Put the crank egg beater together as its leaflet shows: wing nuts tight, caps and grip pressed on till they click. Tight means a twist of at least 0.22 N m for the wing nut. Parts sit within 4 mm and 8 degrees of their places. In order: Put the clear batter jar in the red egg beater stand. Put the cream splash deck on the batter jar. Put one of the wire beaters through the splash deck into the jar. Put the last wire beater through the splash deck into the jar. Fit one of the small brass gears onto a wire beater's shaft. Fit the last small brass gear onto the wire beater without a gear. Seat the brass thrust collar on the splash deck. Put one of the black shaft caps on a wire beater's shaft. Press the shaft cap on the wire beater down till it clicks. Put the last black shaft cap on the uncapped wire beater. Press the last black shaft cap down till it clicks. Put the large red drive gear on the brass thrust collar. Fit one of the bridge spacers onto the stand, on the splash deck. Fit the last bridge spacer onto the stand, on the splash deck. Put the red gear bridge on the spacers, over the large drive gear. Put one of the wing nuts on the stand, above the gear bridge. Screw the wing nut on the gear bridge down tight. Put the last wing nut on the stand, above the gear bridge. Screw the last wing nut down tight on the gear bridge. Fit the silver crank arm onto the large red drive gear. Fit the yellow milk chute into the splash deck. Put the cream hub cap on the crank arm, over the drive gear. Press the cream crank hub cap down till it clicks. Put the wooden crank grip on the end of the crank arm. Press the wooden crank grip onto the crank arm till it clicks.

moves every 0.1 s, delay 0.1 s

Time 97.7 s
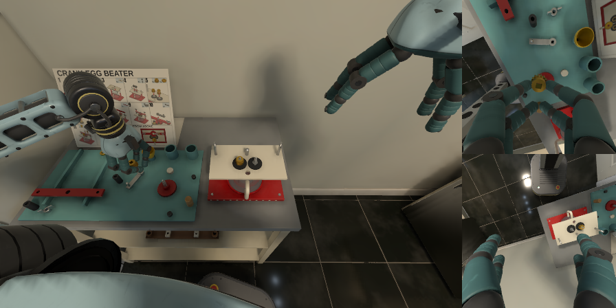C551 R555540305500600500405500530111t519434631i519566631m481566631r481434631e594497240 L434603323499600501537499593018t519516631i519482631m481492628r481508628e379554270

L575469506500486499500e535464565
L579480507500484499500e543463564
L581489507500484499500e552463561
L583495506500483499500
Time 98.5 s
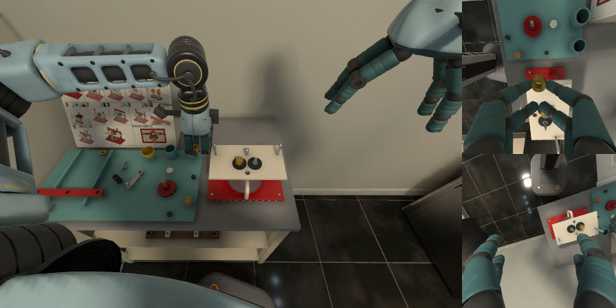C552 R555540305500600500405500530111t519434631i519566631m481566631r481434631e593497240 L480591329498600501506499600018t519516631i519482631m481492628r481508628e408534307

L583501507501484498500
L582503506501484498500i501508497
L574508505501485499500i501509497e572498511
L562514504502487499500i501509497
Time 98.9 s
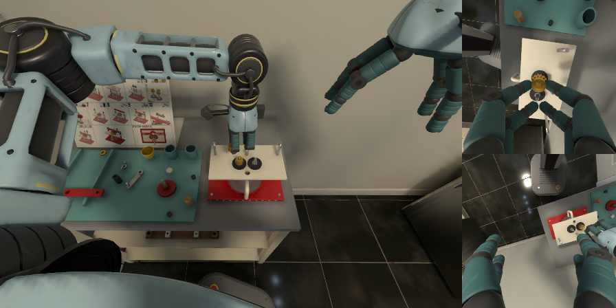C552 R555540305500600500405500530111t519434631i519566631m481566631r481434631e593497239 L509591332498600501486499599018t519517631i519482631m481492628r481508628e431531316

L543519503i501508497
L525521502502495498500i501508497
L511516501i501508497
Li501508497
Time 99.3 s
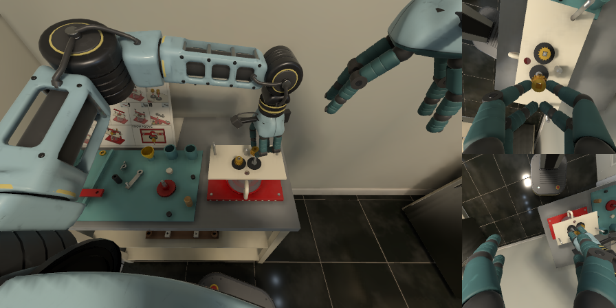C552 R554540305500600500405500530111t519434631i519566631m481566631r481434631e593497239 L521596333498600502478498597018t519517631i519483631m481492628r481508628e447532318

Li501508497
L500501499i502508497
L500500499500500500500i502508498
L500500499i502508498
Li502508498
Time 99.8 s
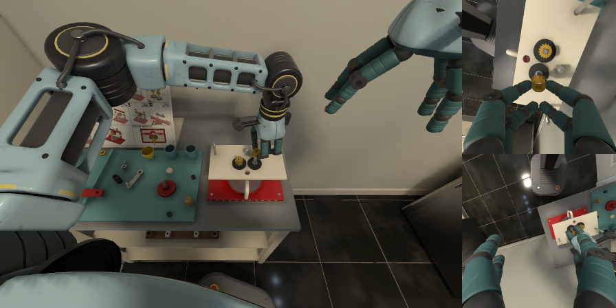C552 R555540305500600500405500530111t519434631i519566631m481566631r481434631e593497239 L523598333500600503477497597018t519517631i519483631m481492628r481508628e448533318

L499501499i502509497
L499504499500503500500i502509497
L500508498499505499500i502509497
L500510499499505499500i502509497
